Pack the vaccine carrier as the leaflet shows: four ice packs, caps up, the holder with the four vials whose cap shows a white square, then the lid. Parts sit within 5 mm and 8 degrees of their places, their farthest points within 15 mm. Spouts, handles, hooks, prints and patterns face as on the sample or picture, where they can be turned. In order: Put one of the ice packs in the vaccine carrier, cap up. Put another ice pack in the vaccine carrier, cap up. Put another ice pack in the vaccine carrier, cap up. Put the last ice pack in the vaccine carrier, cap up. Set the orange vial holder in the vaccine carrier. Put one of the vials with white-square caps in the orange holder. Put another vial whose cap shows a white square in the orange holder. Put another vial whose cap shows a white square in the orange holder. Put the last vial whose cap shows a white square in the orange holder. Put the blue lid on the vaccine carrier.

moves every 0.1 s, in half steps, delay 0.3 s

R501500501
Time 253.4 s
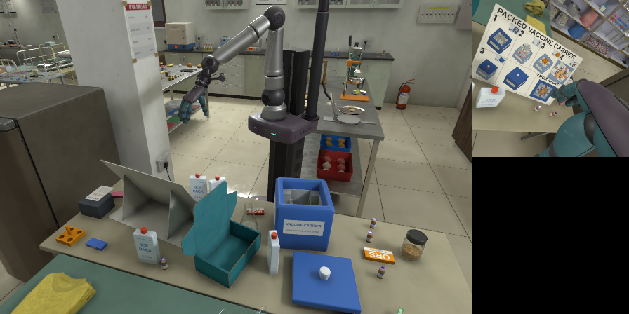C528 R451612554500600500432500426096t515488623i521606624m504606625r487607622l472604602e538517605

hold
Ri501500500r500489501l500498501
Ri502500500m501500500r500458494l502476507
Ri502500500m502500500r502437467l506446496
Rm502500500r503450448l507439468
Rl505462455
Rl501489465
Rl500500486
Rt500501500i500499500m500499500r500501495l500501494
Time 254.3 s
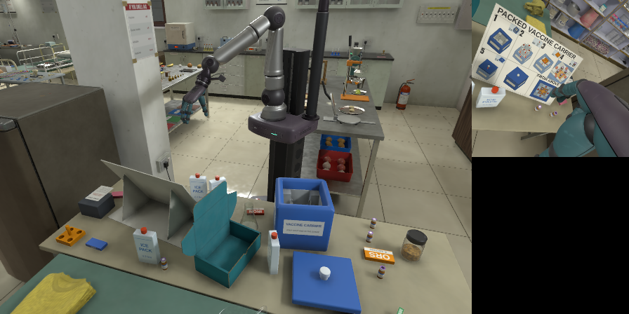C528 R451612554500600500432500426096t515488623i523606624m506606625r490540580l478541586e538517605

R500502497500502500500t500512501i500485501m500488500
R500506489501506501500
R501514479501512501500t500514501i501487500m500488500r500500499
R503522472503516503500t500512500i501489500m500488500
R503530466503520503500t500513500i500488500m500488500
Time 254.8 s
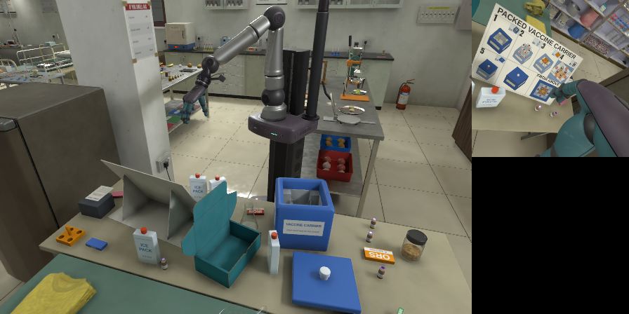C528 R451612553500600500432500427088t515495624i523596626m506599625r490541567l478539560e538517605

R504538459504522504500t500513500i500488500m500488500
R504542453504522504500t500512500i500488500m500488500
R506544452504522504500t500510500i500493500m500488500e453504479
R504546453504524504500t500508500i500495500m500495500e455506469
R506548452504524504500t500502500i500497500m500495500
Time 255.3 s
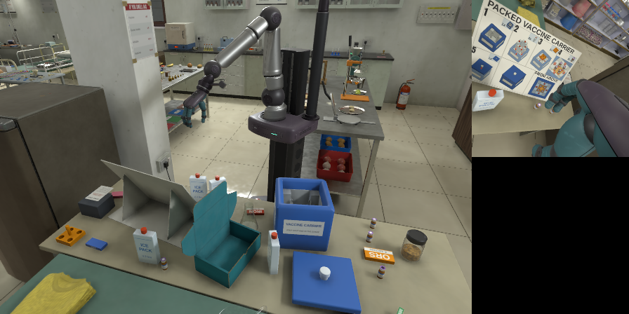C528 R451618547499600503423501436050t515514624i524577625m506581625r490540566l478539560e531517606

R506550452504526504500t500503500
R506554449506526506500t500507498i499496499m500494498r500500499l500500499
R504556448506528506500t500502500i500499500m500499500r500499500
R504558445506528506500r500499500
R503558443506528506500r500500501
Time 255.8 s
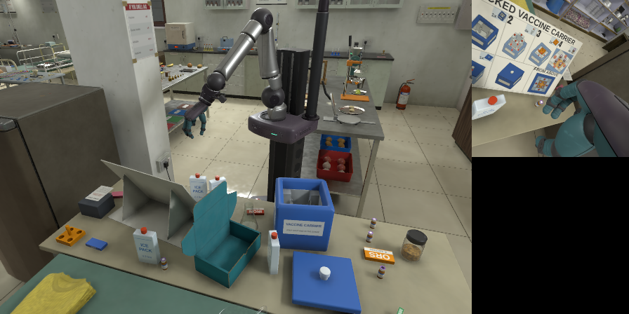C528 R452628538498600507414502449032t515523624i524569625m506570625r490540566l478539560e521519598

R504560445506528506500r500501500
R506562446504528504500
R506562449506526503500
R504560453506526503500
R504552459506522503500e456544434
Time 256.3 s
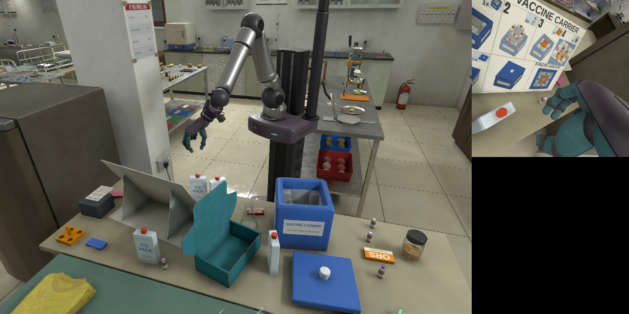C528 R452640527497599512406501467030t515525624i524569625m506569625r490540566l478539559e510525582

R503546466504518501500
R503538475503514500500
R503532480501512501500
R503522489
hold
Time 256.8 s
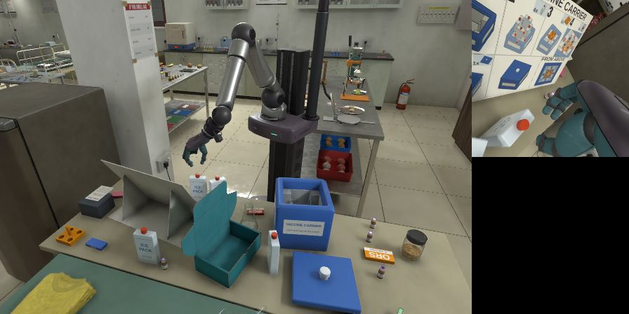C528 R453652517498599517401501484030t515524624i524569625m506569625r490541566l478539559e502533569

hold
hold
hold
hold
hold
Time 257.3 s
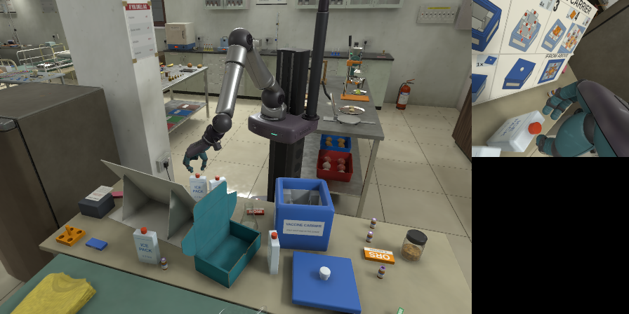C528 R453655515498599517401500487030t515524624i524569625m506569625r490541566l478539559e500535566

R500498503
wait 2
R501512504
R503524506
R503536506501500499500
R501538504t500506500i500495500m500495500
R501530504
R500520503i500495500m500495500
R501510501t500505500i500495500m500495500
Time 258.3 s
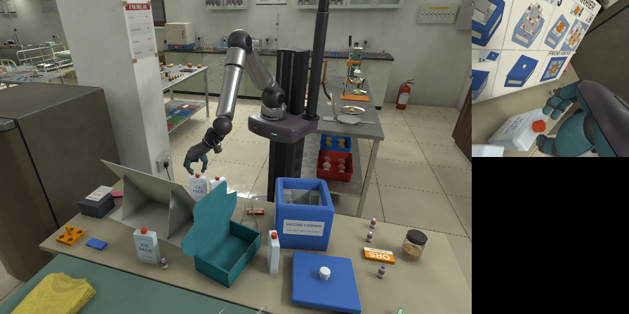C528 R453660516498598518401500487028t515526625i524568625m506568626r490541566l478539559e499537563

Rt500504500i500495500m500495500
Rt500505500i500494500m500495500
Rt500500499i500499500m500494500
Rt501506498i499497499m500498499
Rt502515495i498493497m500495496r500500497l501501498
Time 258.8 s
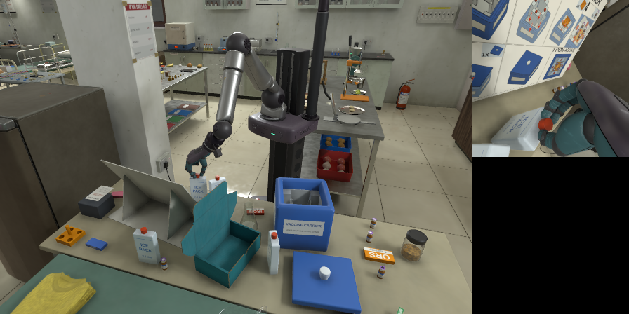C528 R453662516498598518401501487013t515532625i524560626m506560626r490541566l478539559e498539562

R500490503t502519494i498492497m500494496
R500472503r500500497l501501497
R500442503r500500497
R501408501t502518494i499490497m500492497l500500498
R504378501t502520493i499489496m499491496r500500497l500500498
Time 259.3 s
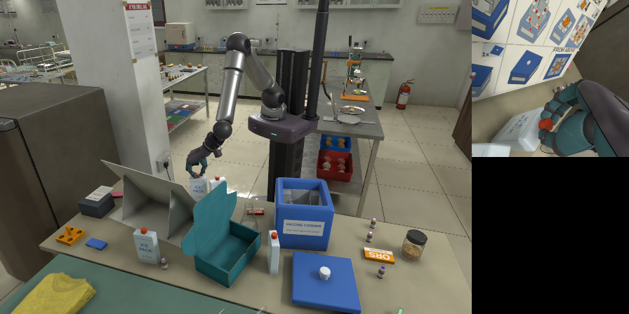C528 R453662516498598518401501487011t515534624i523560625m506560625r490541563l479540557e499538562

R508360500t502522492i498488496m499490496r500500497l500500498e547444575
R514352497m499490495l500501498
R521350496r500501497l500501498
R531352491l500501498
R544354487
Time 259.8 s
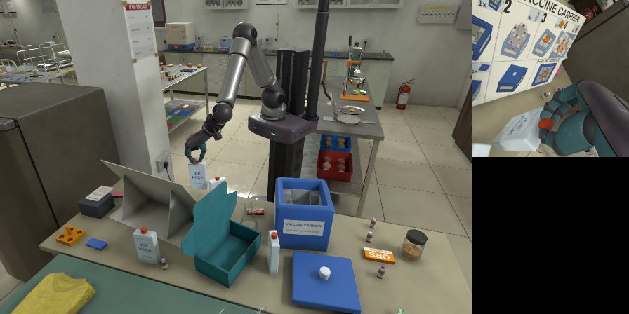C528 R455636516498598518401500487010t515534624i524560626m506559625r490541559l479541553e507528574

R555360482r499501499l500501499
R568368477
R583378473
R599392469r500501499
R612408465
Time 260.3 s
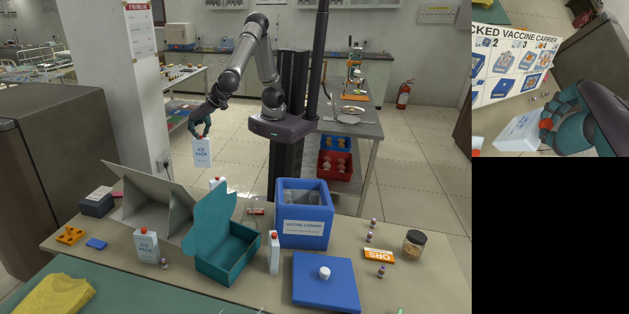C528 R463610512498598518401500487010t515534624i524559626m506559625r490542557l478542551e520521585

R623428462
R630446457500502500500e508500486
R637464456
R640482456
R640496456
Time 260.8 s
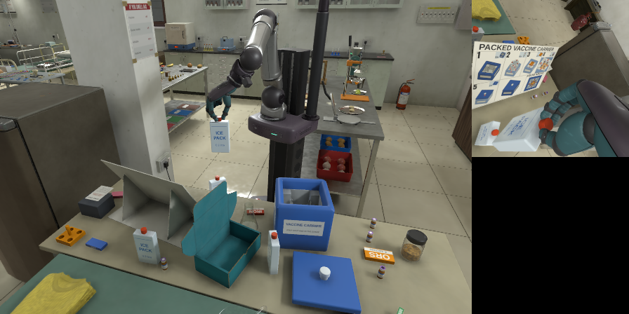C528 R485592504498598518401500487010t515534624i524559626m506559625r490543556l478542551e527519587

R640508456501502499500
R640520456
R640530456
R639538457
R636544457e515538408
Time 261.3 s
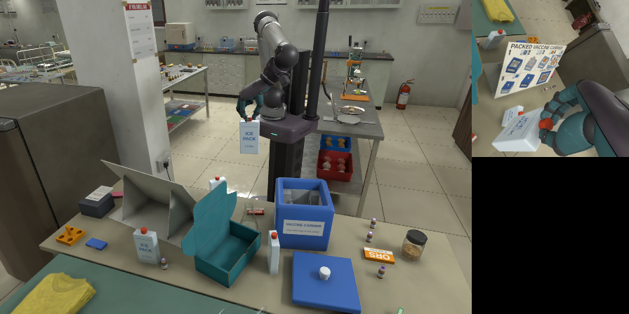C528 R514592494498598518401500488010t515534624i524559626m506559625r490543556l478542551e527521576

R633552460500502500500e523546404
R627556460
R622560463
R603556470
R579550477
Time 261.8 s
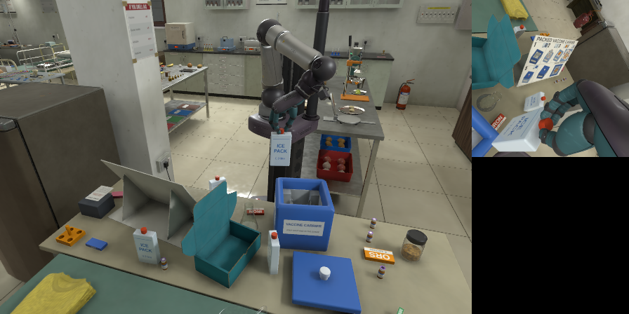C528 R541601484498598518401500489010t515534624i524559626m506559625r490543556l478542551e530529558

R551536486
hold
hold
hold
R500498503499500499500
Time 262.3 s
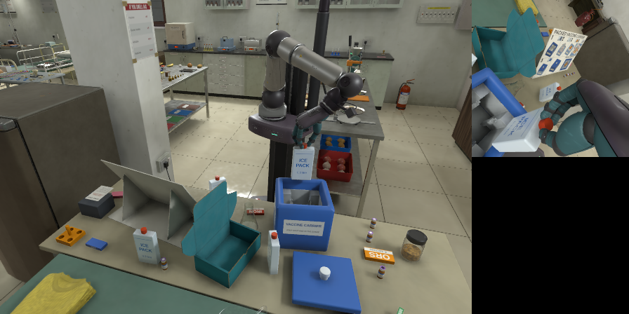C528 R557611479498598519401500489010t515534624i524559626m506559625r490543556l478542551e537536546

hold
hold
R500512503499500501500
R501530504496502501500
R501550504494502503500
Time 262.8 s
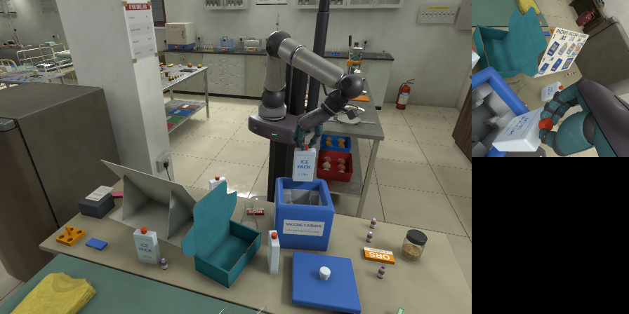C528 R557611479499598518401501489010t515534624i524559626m506559625r490543556l478542551e537537546

R501558504e500516480
R501554504e499518479
R500544503e499516482
R500532503t504521492i498488495m500491496e500512486
R500524503e500510489
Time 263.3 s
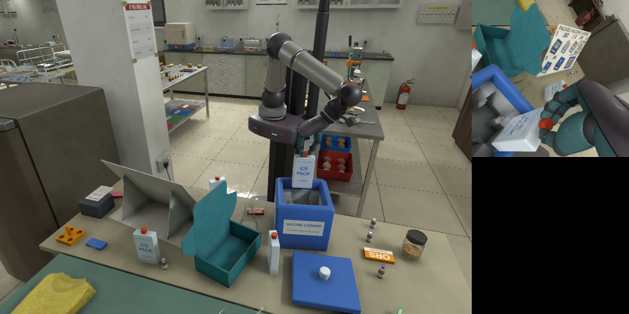C528 R557620479498599516400499490010t515534624i524559626m506559625r490543556l478542551e537539544

R500514503
R500506503
hold
hold
hold
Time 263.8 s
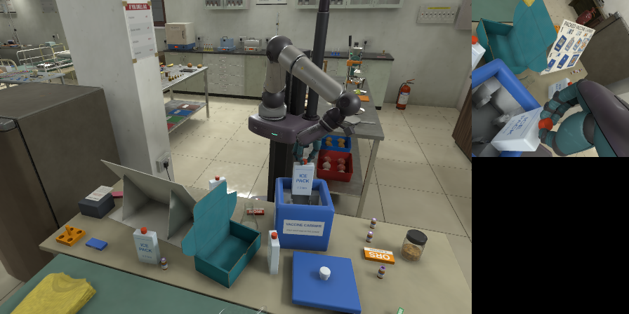C528 R557626479498599516400499490010t515534624i525559625m506559625r490543556l478542551e537540542

R500510503501500501500
R499522504504500501500
R499534504506498500500
R500534506
R501524504
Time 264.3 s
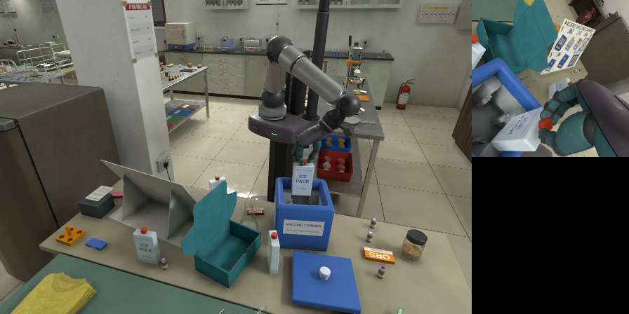C528 R557627479497599516400499490010t515534624i525559625m506559625r490543556l478542551e537541541

hold
R500502503
hold
hold
hold
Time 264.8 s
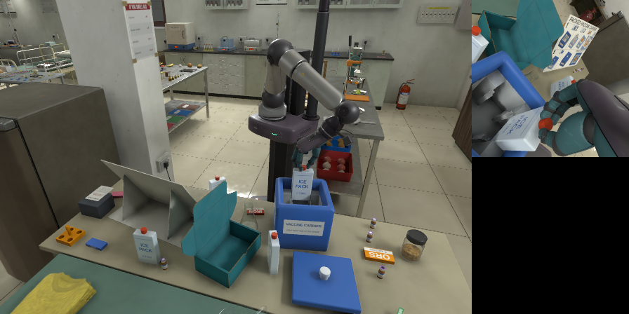C528 R557632479497598518401499489010t515534624i525559625m506559625r490543556l478542551e537543539

R500518503t503520493m500492497
R500538503t502517494i497490496m500493497
R500564503497500500500t502515495i497491497m500494498
R500578503t502514495e501534470
R501586504496500499500t502513496i498492497m499495498e501540467
R499588504496500499500t502509497i499493498m500496498e503542466
R499576504t500503499i500498499m500499499e506536472
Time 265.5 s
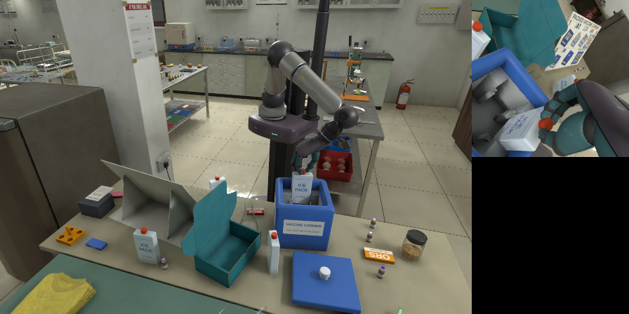C528 R557639479497598518401499489011t515534624i524560625m507560626r490543556l478542551e538546536

R500558503t500499500i500501500m500501500e506530477
R500532503t500497500i500503500m500503500
R500514503t500496500i500505500m500505500
Rt500493500i500507500m500507500r500500503l501498503
Rt500495500i500505500r500499504l500499503
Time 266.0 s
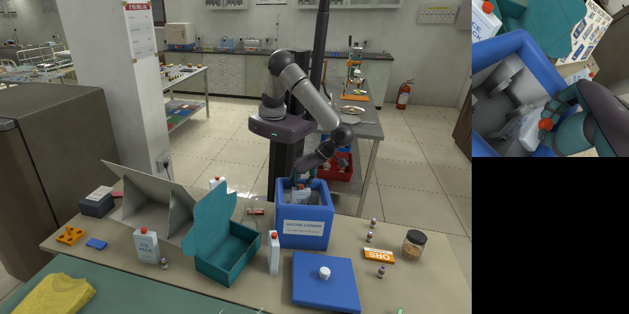C528 R557655479498599516401499490014t515532624i524562626m506561626r490543556l478542551e538553531

R500500503r500498507l500498505
Ri500502500r500499504l500499503
R500490503i500502500r500501503
R500470503r500500502l500500502
R493448504m500499500r500500502
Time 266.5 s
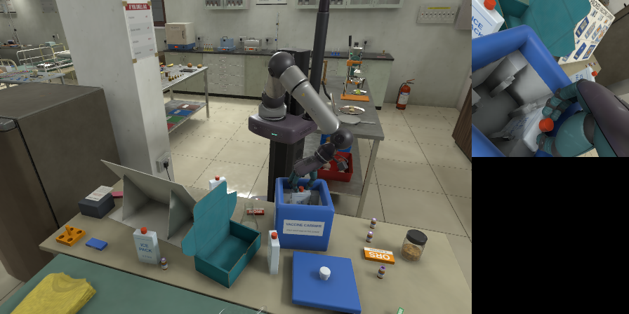C528 R557656479498599516401499489027t515526624i524567625m506568626r490541562l478540555e538553531

R482430510499498501500i500499500
R453430521497496500500t500499500i500501500m500501500r500499501l501500501
R418438534494494500500i500501500r500499501l501500501e449436562
R388456544493490499500i500501500r500499501e435432574
R370472551493488499500l500500501e434436581
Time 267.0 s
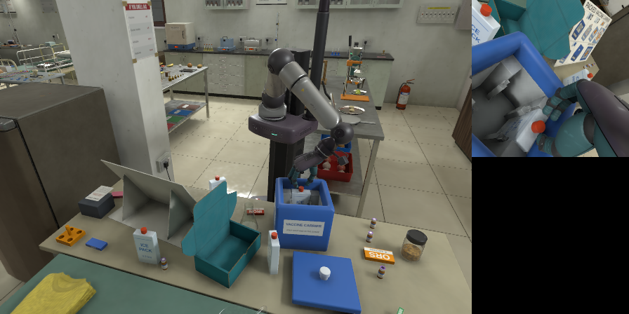C528 R556648480498599515401499489028t515525624i524568625m506568626r490541565l478540558e537547536

R363486555493488499500e439442584
R361498557493488499500
R361504557493488499500
R361510557493488499500
R361516557493488499500
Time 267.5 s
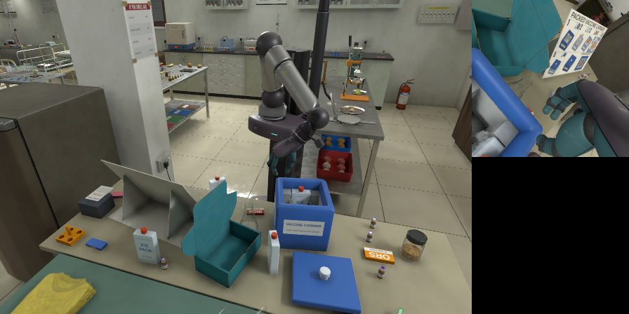C528 R532641489498599510402499482030t515525624i524569625m506569626r490540566l478540559e524534552

R361520557493488499500e465476564
R361526557493488499500e463484557
R363530555492488497500e462490547
R366536555492488497500e462498535
R373540551494488497500
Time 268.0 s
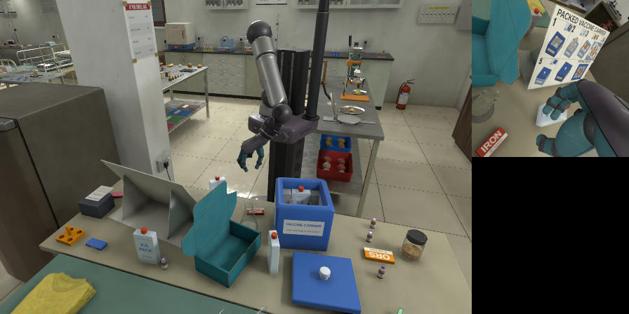C528 R504644499498600505404500474030t515525624i524569625m506569626r490540566l478540559e517528566

R393544545494490497500
R422544535496492499500
R452536523
R476522513
hold
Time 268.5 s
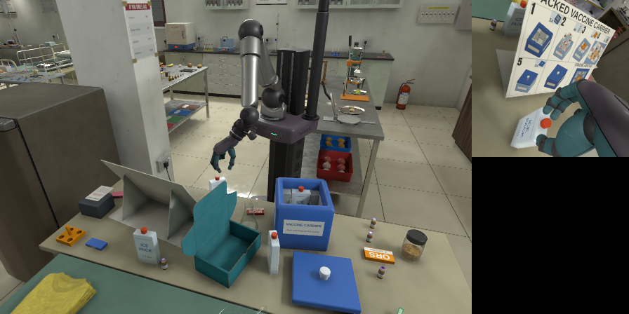C528 R479652509500600501406500466030t515525624i524569625m506569626r490540566l478540559e509528571

hold
hold
hold
R503510500
R503520500
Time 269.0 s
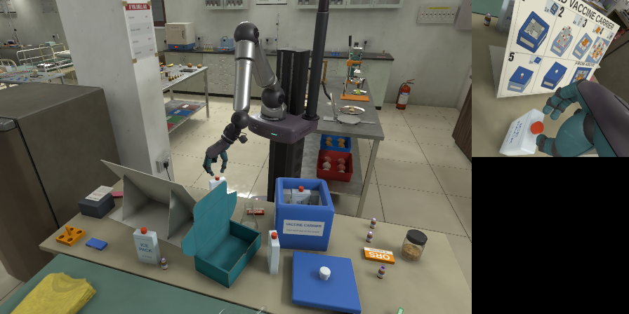C528 R475656511500600500406500465030t515525624i524569625m506569626r490540566l478540559e507530570

R503528500
R503530500t500505500i500495500m500494500
R501524501
R500518500i500495500m500494500
R499510501t500504500i500495500m500494499
Ri500495500m500494500
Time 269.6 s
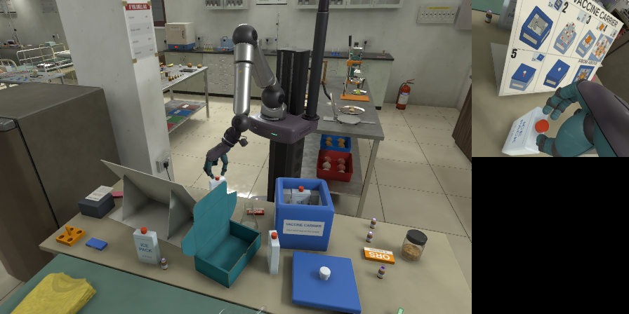C528 R475661511500600500406500465025t515527624i524567625m506566626r490540566l478540559e504533566

Rt500504500i500495500m500495500
Rt500499500i500495500m500501500
Ri500495500
Rt500506498i499498499m500495498
R500490503t501515496i499496498m500491497r500500498l501500498
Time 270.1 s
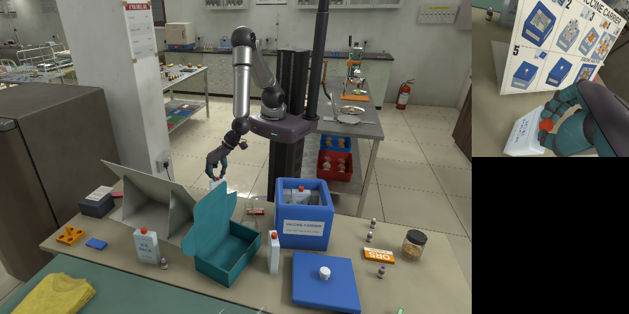C528 R475663511500600500406500465014t515531625i524560626m506559626r490540566l478540559e503534566

R500474503t501513497i499497498m500493498r500500497
R503444500t501514496i499495498l501500497
R507410499500498500500t501515495i499493497m499492496r500500497
R520384494500494500500t501517494i498492497m499490495r500500497l500500498
R537370486500488500500t502519494i498491497m499489495r500500497l500500498
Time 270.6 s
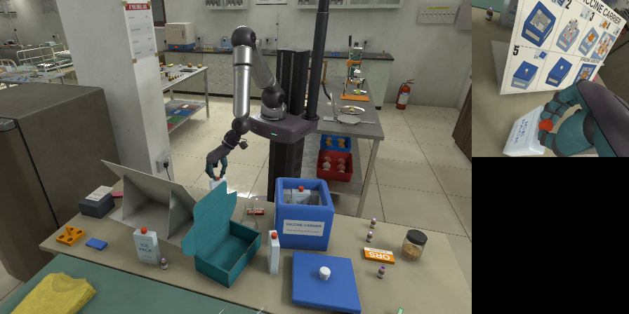C528 R475661511500600500406500465012t515532624i524559625m507559626r490540564l479540558e505532568

R558370476499482499500t502521493i498490497m499489495r500500497l500500498
R575378465499478499500t502522492i498490496m499488495l500501498
R589388459500474500500r500501497l500501498
R600400453500470500500m500488494l500501498
R609410450500466500500
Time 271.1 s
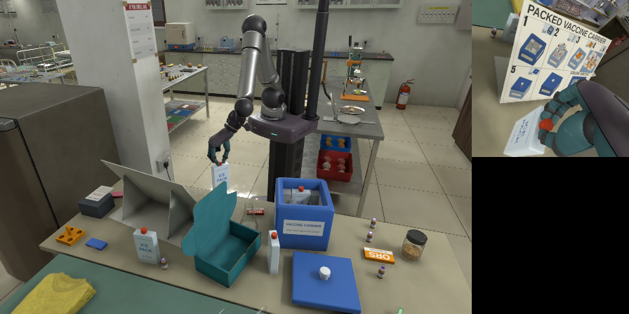C528 R481638508500600500409500459010t515533624i524559625m506558625r490540559l479540554e519521583

R614418448500466500500r499501499l500501498e528492528
R619426446500464500500
R623434445500464500500
R624442443499462499500r500502499
R629448442499462499500
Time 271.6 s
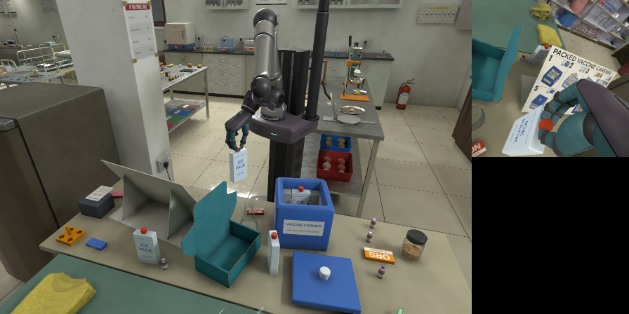C528 R504618496499600500421499438010t516533624i523558625m506558626r490541557l478542551e528518590

R630454440499460499500
R630460440500460500500
R630466440500460500500
R633472440500460500500
R633482440499460499500e479524422
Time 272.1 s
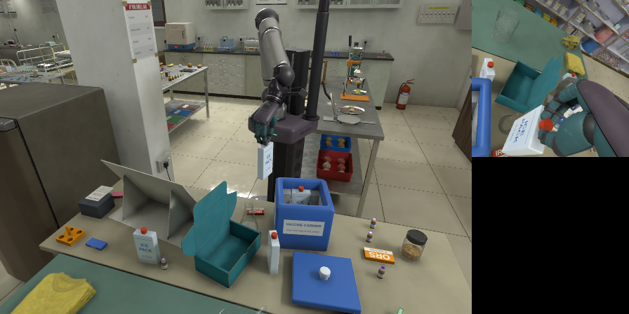C528 R527609484500600500439499421010t516533624i523558625m506558626r490543556l478542551e528519586

R634492439499460499500
R626504442499462499500
R613518449499466499500
R589530462499474499500
R557536477499484499500
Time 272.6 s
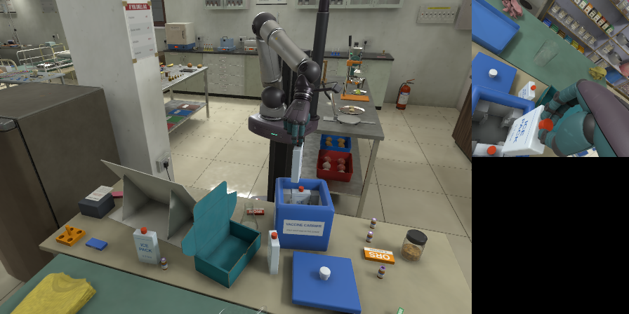C528 R554605471500600500463500407010t516533624i523558625m506558626r490543556l478542551e524524571

R530530490
R511516497
R504506501500498500500
hold
hold
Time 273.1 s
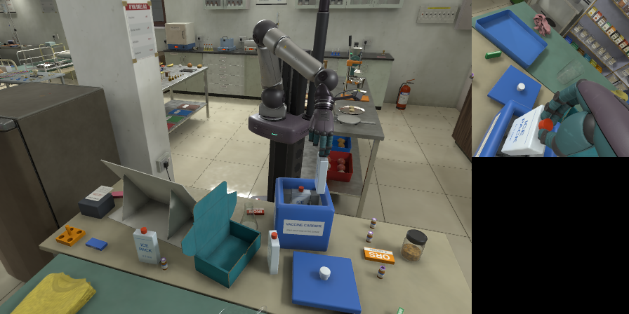C528 R568611464500600500477500403010t516533624i523558625m506558626r490543556l478542550e525528561

Rt501521492i499491497
R500498503
R499510504499502501500
R499528507497504503500
R499544507499506504500e507512479
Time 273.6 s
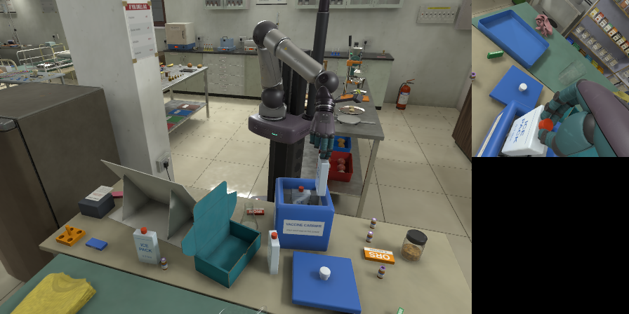C528 R569612464500600500478500403010t516533624i524558625m506558626r490543556l478542550e525528560

R500554506499506504500
R500550506
R499542504
R499528504
R499522504m499487493
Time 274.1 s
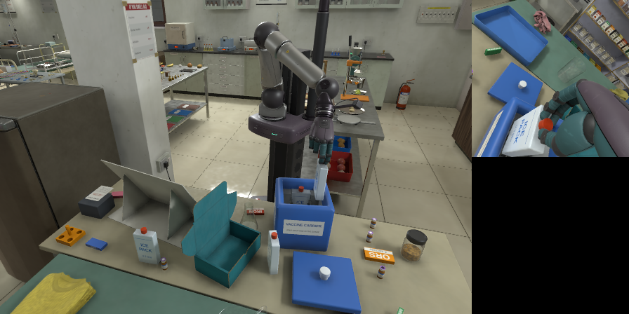C528 R568620464498600499475499403010t516533624i524558625m507558626r490543556l478542551e526530557

R500514503
hold
hold
hold
hold
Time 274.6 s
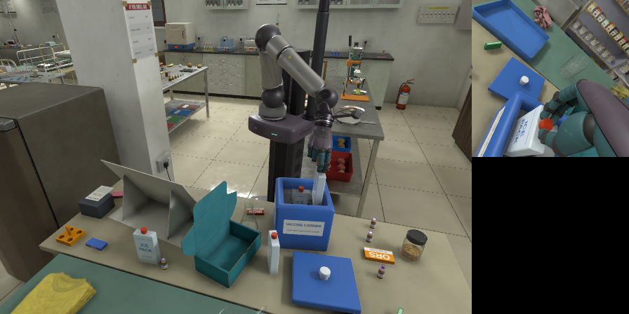C528 R568626464498600499474499403010t516533624i524558625m507558626r490543556l478542550e527532555

R500508503499500496500
R500520503497498494500
R500532506497498494500
R501532504
R501522504
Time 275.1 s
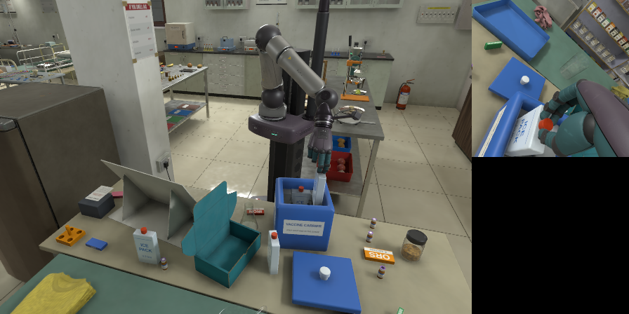C528 R569627464499600499474498403010t516533624i524558625m507558626r490543556l478542551e527532554

R501510504499500499500
hold
hold
hold
R500516503t500519493i498492497
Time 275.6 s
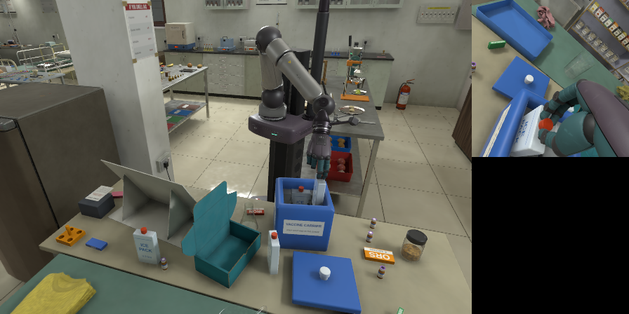C528 R569632465501600497475498403010t516533624i524558625m507558625r490543556l478542550e527533553

R500538503t500516494i498493497m499489494
R501564501500500503500t500515495i498494498
R500578500t500514496i499495499m499490495e513534453
R501586501500500503500t500513496i499496499m499491496e513540448
R500588503500500503500t500510497i499497499m500493497
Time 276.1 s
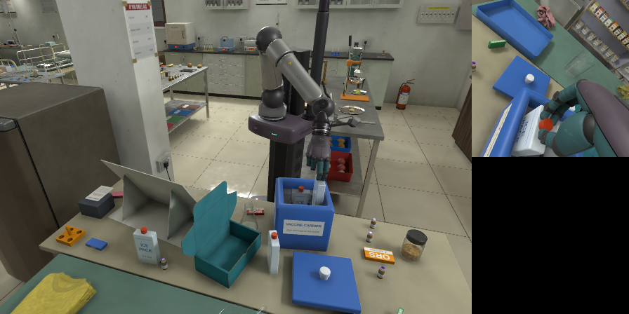C528 R569636465501600497475498403011t515532624i524558625m506558625r490543556l478542550e528534550

R500574503t500503499i500499499m500498499
R500556503t500499500i500501500m500501500
R500532503499500501500t500497500i500503500m500503500
Rt500496500i500505500m500505500
Rt500494500i500508500m500509500r500498504l500499504
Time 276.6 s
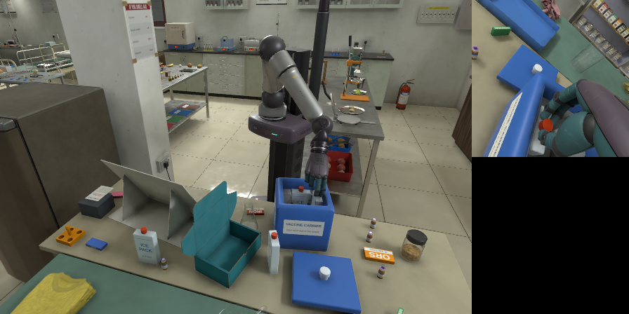C528 R569653464499600498475498403013t515531624i524559625m506559626r490543556l478542550e531542541

Rt500496500r500499504l500499503
Ri500503500m500504500r500498507l501498506
Rl500499502
R500488503r500500503l500500502
R500472503r500500502l500500502
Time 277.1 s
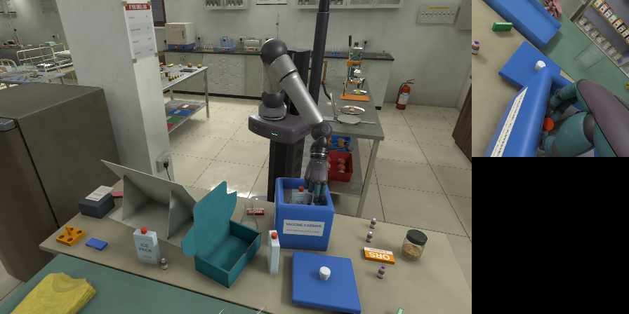C528 R569656464498600498475497403028t515525624i524568625m506568626r490542559l478541554e531543540

R497458500t500501500r500500502
R492452494500498500500
R475452480500494500500t500499500i500502500m500501500r500500502l501500502
R453454459501488499500
R432456438501482499500e438508506
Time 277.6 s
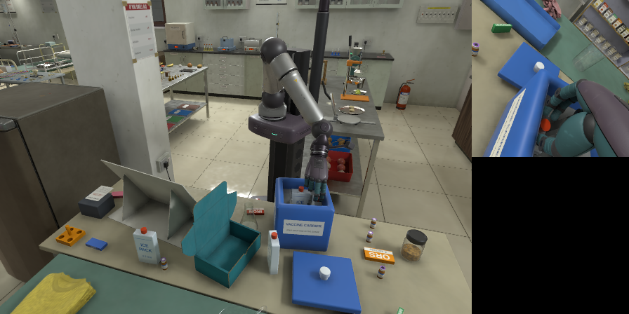C528 R569652464498600497475497403028t515526624i524567625m506568626r490541565l478540558e531540543

R414458422501478499500e421524497
R405464414501474499500
R399468408501472499500l500499500
R397478405501472499500
R395490404500472500500e402590470
